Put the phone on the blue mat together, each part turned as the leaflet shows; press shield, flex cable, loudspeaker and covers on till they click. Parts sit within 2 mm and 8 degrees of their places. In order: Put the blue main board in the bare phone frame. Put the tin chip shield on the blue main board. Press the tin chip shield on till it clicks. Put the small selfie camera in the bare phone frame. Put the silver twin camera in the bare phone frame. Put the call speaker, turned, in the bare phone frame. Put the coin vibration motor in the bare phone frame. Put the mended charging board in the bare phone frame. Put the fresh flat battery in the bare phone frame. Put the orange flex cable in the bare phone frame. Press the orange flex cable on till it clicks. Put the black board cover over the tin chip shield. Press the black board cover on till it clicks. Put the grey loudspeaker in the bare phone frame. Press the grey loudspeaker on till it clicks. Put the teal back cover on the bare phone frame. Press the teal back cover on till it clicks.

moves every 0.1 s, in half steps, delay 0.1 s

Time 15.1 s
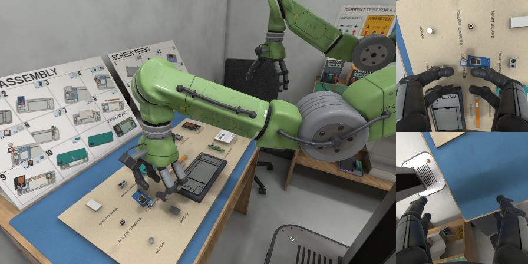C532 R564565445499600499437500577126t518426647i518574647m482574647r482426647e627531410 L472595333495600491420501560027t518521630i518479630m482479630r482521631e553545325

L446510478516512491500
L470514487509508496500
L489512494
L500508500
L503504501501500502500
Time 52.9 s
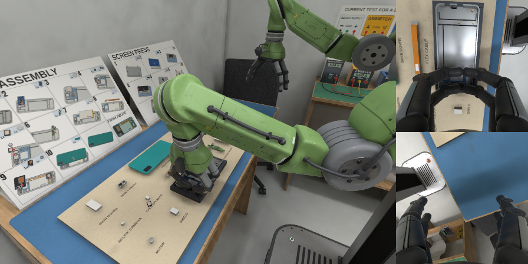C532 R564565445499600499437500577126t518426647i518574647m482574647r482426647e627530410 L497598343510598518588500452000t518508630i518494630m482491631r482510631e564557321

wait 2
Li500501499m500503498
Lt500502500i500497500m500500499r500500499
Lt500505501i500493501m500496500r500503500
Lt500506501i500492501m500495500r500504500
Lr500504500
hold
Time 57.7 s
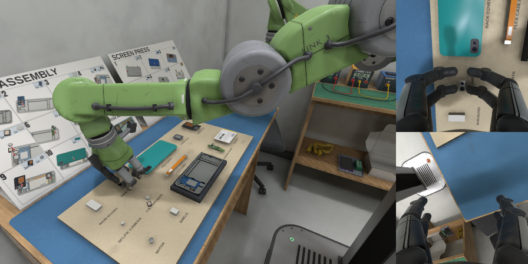C532 R564565445499600499437500577126t518426647i518574647m482574647r482426647e627530410 L451600349510598518587500451013t518514631i518486631m482486631r482515631e520524327

Lt500499499i500503498m500503498r500497498
L504498500m500503498
Lt500500499
hold
hold
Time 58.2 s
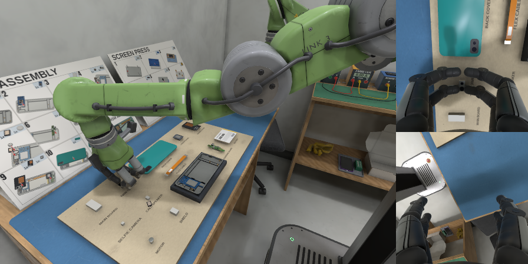C532 R564565445499600499437500577126t518426647i518574647m482574647r482426647e627530410 L451600349510598518587500451004t518510630i518491629m482489631r482512630e520525327

L504492500
L504486500
L504476500
L506468499
L519470498
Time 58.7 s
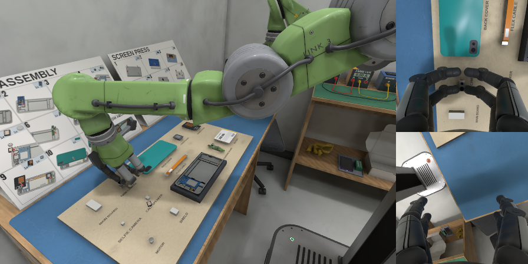C532 R564565445499600499437500577126t518426647i518574647m482574647r482426647e627530410 L451598349510598518587500451004t518510629i518491629m482489631r482512630e521526327

L538482496
L562490492
L585496488
L600500488
L604500488
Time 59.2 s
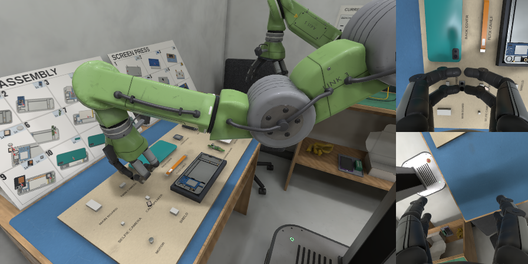C532 R564565445499600499437501577126t518426647i518574647m482574647r482426647e627530410 L463594347509598518587501451004t518510629i518491629m482489631r482512630e534540325

L606500487
L606502487
L600502488
L590504490
L569508493
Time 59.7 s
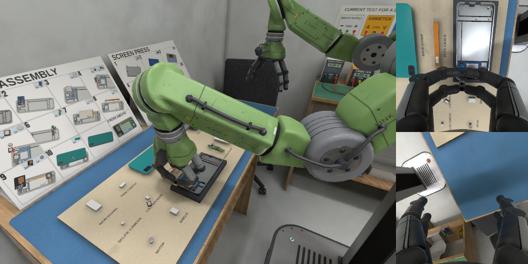C532 R564565445499600499437501577126t518426647i518574647m482574647r482426647e627530410 L490593343509598518587501451004t518510629i518491629m482489631r482512630e558554322

L544514496
L521516497
L508512499499498498500
L502506499
hold
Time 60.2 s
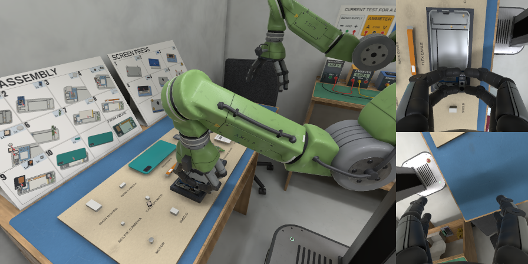C532 R564565445499600499437501577126t518426647i518574647m482574647r482426647e627530410 L500596342510598518588500452004t518510629i518491629m482489631r482512630e567557320

hold
hold
hold
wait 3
L503500501
hold
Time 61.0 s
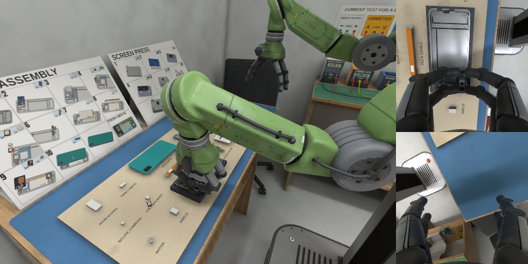C532 R564565445499600499437500577126t518426647i518574647m482574647r482426647e627530410 L500597342510598518588500452004t518510629i518491629m482489631r482512630e567557320

L503502501
L503504501500498500500
hold
L501502502
hold
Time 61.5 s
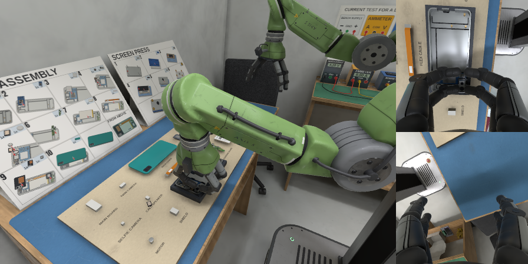C532 R564565445499600499437500577126t518426647i518574647m482574647r482426647e627530410 L500598343510598518588500453004t518510629i518491629m482489631r482512630e568557320

hold
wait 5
L504496498
L504494498
L502498499
hold
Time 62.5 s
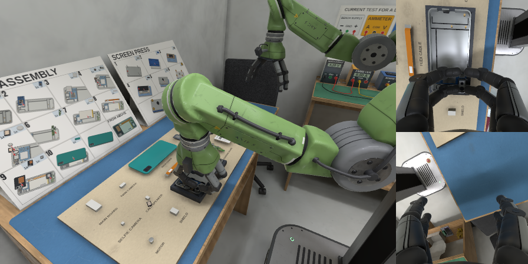C532 R564565445499600499437500577126t518426647i518574647m482574647r482426647e627530410 L501598343510598518588500453004t518510629i518491629m482489631r482512630e568557320

hold
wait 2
L502498499
L502496499
L502498499
L502500499
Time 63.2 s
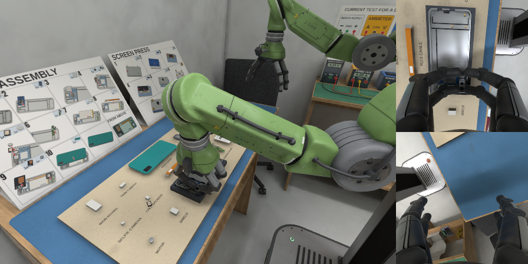C532 R564565445499600499437500577126t518426647i518574647m482574647r482426647e627530410 L500597343510598518588500453004t518510629i518491629m482489631r482512630e568557320

hold
L502500499
hold
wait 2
L502496499
hold
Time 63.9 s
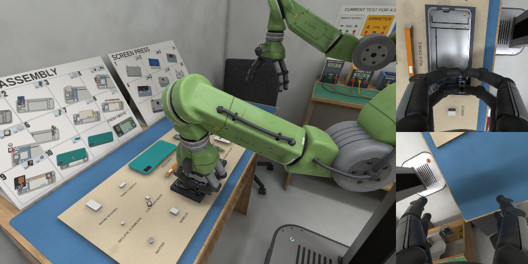C532 R564565445499600499437500577126t518426647i518574647m482574647r482426647e627530410 L500598343510598518588500453004t518510629i518491629m482489631r482512630e568557320

hold
L500500500
hold
L503500501
hold
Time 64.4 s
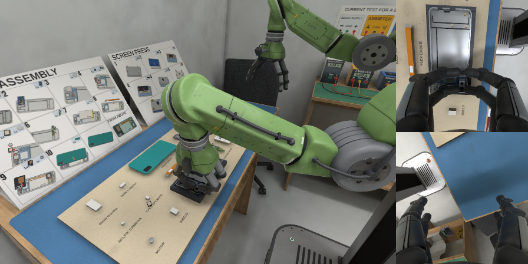C532 R564565445499600499437500577126t518426647i518574647m482574647r482426647e627530410 L500598343510598518588500453004t518510629i518491629m482489631r482512630e567557320

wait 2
Lr500498499
Lt500502501i500498501m500500499r500500499
Lt500504501i500495501m500497500r500503500
Lt500505501i500494501m500496500
Li500496501r500503501
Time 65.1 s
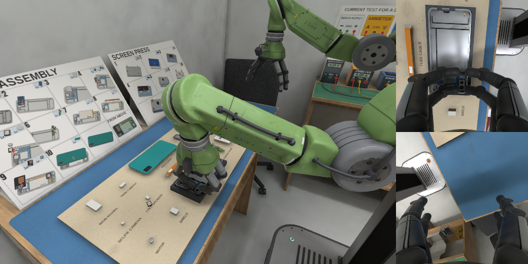C532 R564565445499600499437500577126t518426647i518574647m482574647r482426647e627530410 L500598343510598518588500453009t518513630i518488630m482488630r482513630e568557320

Lt500501500
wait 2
L502494499
L502488499
L502482499
L499480498498506501500r500499500
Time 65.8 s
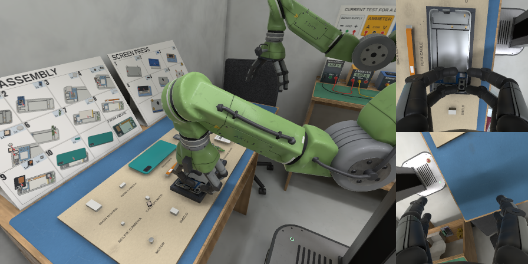C532 R564565445499600499437500577126t518426647i518574647m482574647r482426647e627530410 L500597343510598518588500453014t518515630i518485630m482485630r482515630e568557320

L496486495500520500500
L490494492500534500500
L481498487500552500500
L476498485500568500500
L472498482500576500500
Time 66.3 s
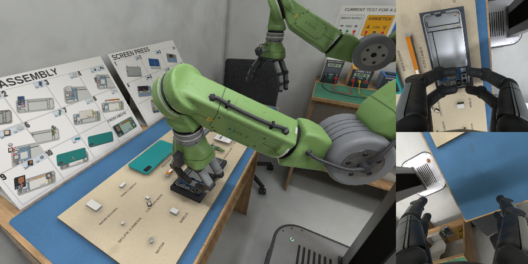C532 R564565445499600499437500577126t518426647i518574647m482574647r482426647e627530410 L498594341514598515574500433014t518515630i518485630m482485630r482514630e563553321

L471498480501580502500
L469498479501580502500
L469498479498580501500
L466498478498580501500
L464498479501580502500
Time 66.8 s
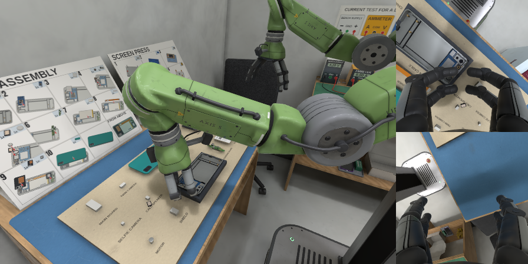C532 R564565445499600499437500577126t518426647i518574647m482574647r482426647e627530410 L489594335521598502510500401014t518515630i518485630m482485630r482514630e552544323

L462496480501580502500
L462496480499580503500
L461498480498578501500
L461500482498576501500
L465502485501568502500
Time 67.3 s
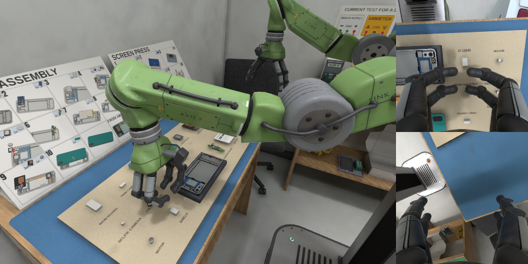C532 R564565445499600499437500577126t518426647i518574647m482574647r482426647e627530410 L479594329517598488440500420014t518515630i518485630m482485630r482514630e544538325

L471506489501556502500
L481514493499536503500
L492520497499518503500
L499516498
L502508499501502502500
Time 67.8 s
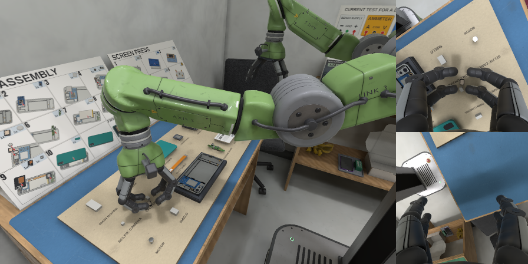C532 R564565445499600499437500577126t518426647i518574647m482574647r482426647e627530410 L471597327510598481412500453014t518515630i518485630m482485630r482514630e541538325

L502502499
L504500498500500500500
hold
L502498499
hold
hold
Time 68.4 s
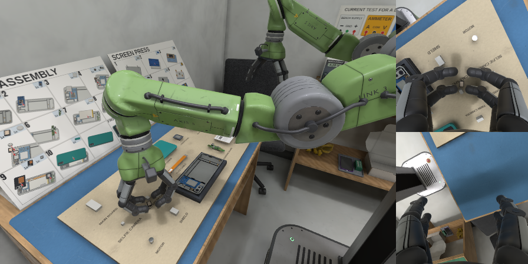C532 R564565445499600499437500577126t518426647i518574647m482574647r482426647e627530410 L471599326510598482411500454014t518515630i518485630m482485630r482514630e542538325

hold
L503500501
L501504502
L501506502
L501508502
L501508502
L501510502
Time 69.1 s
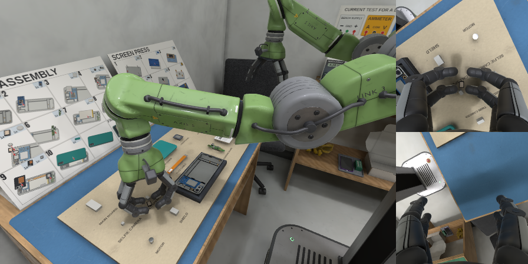C532 R564565445499600499437500577126t518426647i518574647m482574647r482426647e627530410 L471600327510598482411500454014t518515630i518485630m482485630r482514630e541538325

L503508501
L502504499
L502500499
hold
Lt500497500i500503500m500503500r500498500
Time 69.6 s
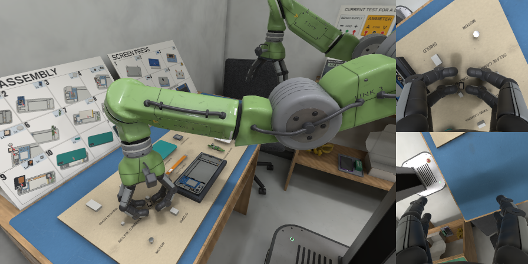C532 R564565445499600499437500577126t518426647i518574647m482574647r482426647e627530410 L471602327510598482411500454014t518515630i518485630m482485630r482514630e541539325

Lt500495500i500505500m500505500r500495500
hold
Lt500496500i500505500m500505500r500495500
Lt500497500i500505500m500505500r500495500
Lt500497500i500505500m500500499r500500499
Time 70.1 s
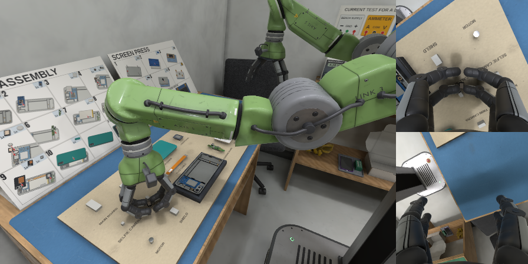C532 R564565445499600499437500577126t518426647i518574647m482574647r482426647e627530410 L471602327510598482411500454003t518509630i518491630m482489631r482510631e541539325

Lt500496500i500504500m500500499r500500499
Lt500496500
Lt500500499i500502498m500504498r500496498
Li500503497m500505498r500495498
Lt500499498i500504497m500506498r500494498
hold
Li500503499
hold
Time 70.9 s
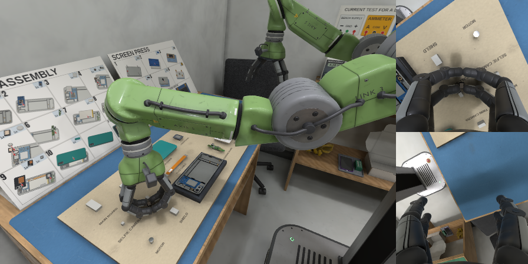C532 R564565445499600499437500577126t518426647i518574647m482574647r482426647e627530410 L471602327510598482411500454000t518507630i518495630m482490631r482510631e541539325

L502496499
L502488499
L503476501
L507466501500498500500
L518464505500490500500
L532470512500480500500
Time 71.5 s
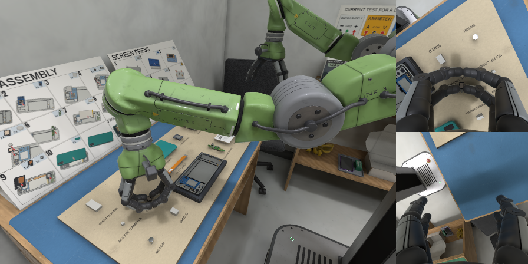C532 R564565445499600499437500577126t518426647i518574647m482574647r482426647e627530410 L472597327510598482412500453000t518507630i518495630m482489632r482510631e542538325

L554482522499464498500
L571492532499450498500
L578498537499446498500
L576502534499446498500
L560506526499458498500t500499499e539508498
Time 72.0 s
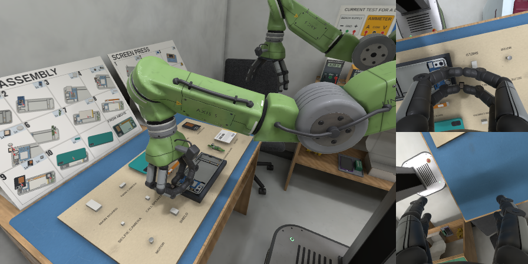C532 R564565445499600499437501577126t518426647i518574647m482574647r482426647e627530410 L488594334515598487436499423000t518507630i518495630m482490632r482510632e552541326

L539512518501472497500e525506497
L520514511501486497500e511506500
L508512503e503506501
hold
hold
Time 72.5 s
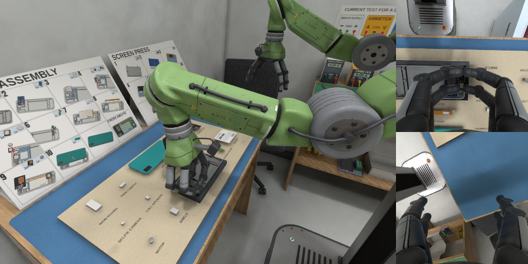C532 R564565445499600499437500577126t518426647i518574647m482574647r482426647e627530410 L495597338518598490451500413000t518508630i518495630m482490632r482510632e558543325

hold
hold
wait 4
L503498501
L503498503501498502500
L502500504
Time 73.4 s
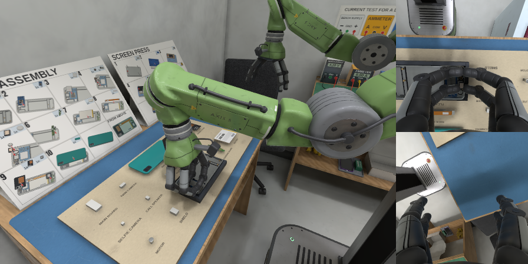C532 R564565445499600499437500577126t518426647i518574647m482574647r482426647e627530410 L495597338519598490451500413000t518508630i518495630m482490632r482510632e558543325

L502500504
L501500502
L503502501
L502502499
L502502499
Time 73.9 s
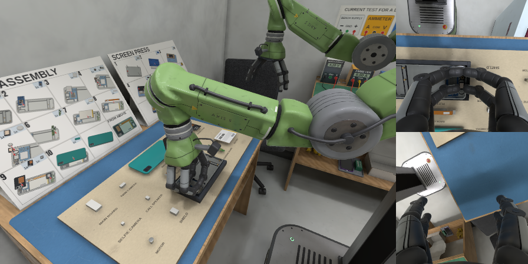C532 R564565445499600499437500577126t518426647i518574647m482574647r482426647e627530410 L495597339518598490452500412000t518508630i518495630m482490632r482510632e558544325

hold
Li500502498
hold
hold
Li500502499
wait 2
L502498499
L502496499
hold
L502500499500502500500
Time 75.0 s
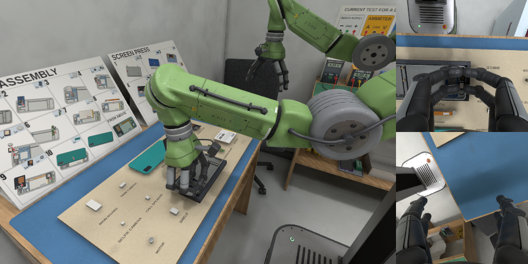C532 R564565445499600499437500577126t518426647i518574647m482574647r482426647e627530410 L495597339518598490452500412000t518508630i518495630m482490632r482510632e558544325

L502502499
hold
hold
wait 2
L502500499
hold
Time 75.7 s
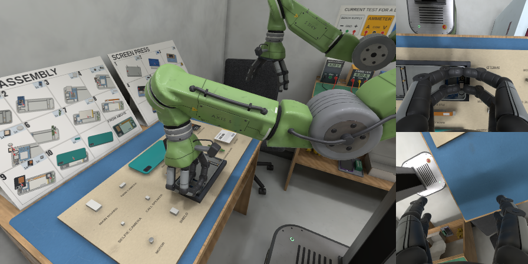C532 R564565445499600499437500577126t518426647i518574647m482574647r482426647e627530410 L495598339518598490451500413000t518508630i518495630m482489632r482510631e558544325

hold
hold
Lt500500499i500501500m500505498r500495498
Lt500503500i500497500m500501498r500499498
Lt500506501i500492501m500498499r500503499
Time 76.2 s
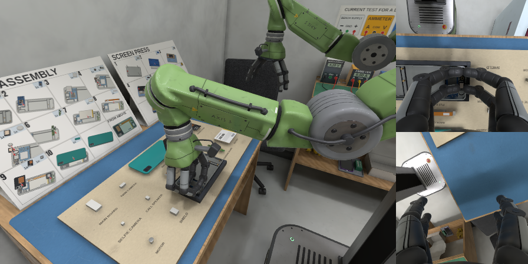C532 R564565445499600499437500577126t518426647i518574647m482574647r482426647e627530410 L495598339518598490451500413000t518508630i518494630m482489632r482510631e558544325

Lt500506501i500491500m500496499r500504499
Li500494501r500505500
Li500497500r500503500
hold
hold
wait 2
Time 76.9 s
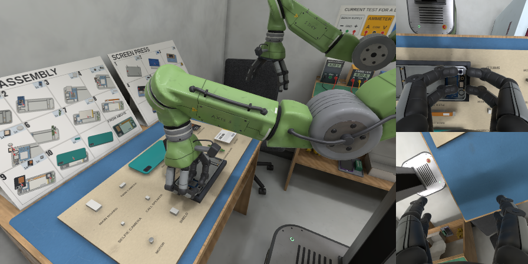C532 R564565445499600499437500577126t518426647i518574647m482574647r482426647e627530410 L495598339518598490451500413013t518515631i518486630m482485631r482515630e558544325

L502494499
L502488499
L501482497500498500500
L500480496500492500500
L496486486500476500500
L489494474500460500500
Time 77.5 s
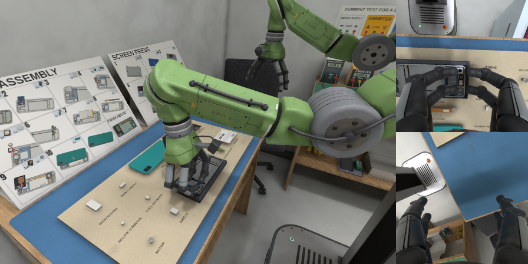C532 R564565445499600499437500577126t518426647i518574647m482574647r482426647e627530410 L495595338518598491453500412013t518515631i518486630m482485631r482515630e558543325

L480498461501440502500
L474498452501422502500
L472500447501414502500
L468498444499412503500
L466498445499410503500
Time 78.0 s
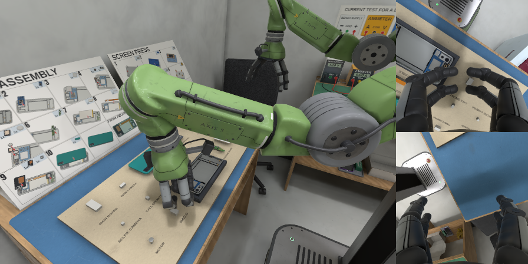C532 R564565445499600499437500577126t518426647i518574647m482574647r482426647e627530410 L489594328520598502511500401013t518515631i518486630m482485631r482515630e553544320

L465498446499410503500
L467500447499416503500
L470500452498426501500
L477506464498446501500
L486512478499466503500
